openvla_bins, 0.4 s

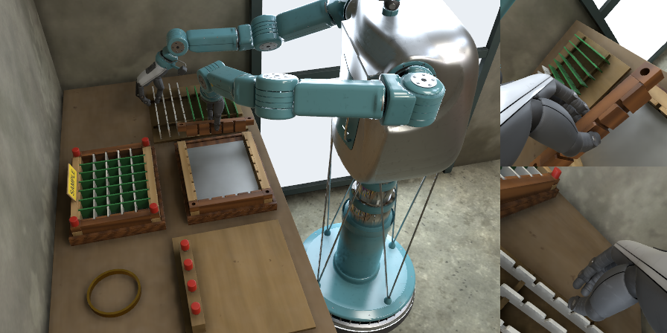R -324 -218 1678, 0 73 69, -97 16 -16, 12, tips 15 33 124, 21 60 125, 4 60 125. L -103 -128 1512, -1 84 55, 20 54 -82, 19, tips 15 -30 124, 21 -64 125, 4 -64 126. Base. Camera 1065, 0 -73 -69

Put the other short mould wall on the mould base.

128 128 128 128 128 128 32 128 128 128 128 128 128 128 128 128 119 133 162 127 125 126 11 128 128 128 128 128 128 128 128 128 128 128 128
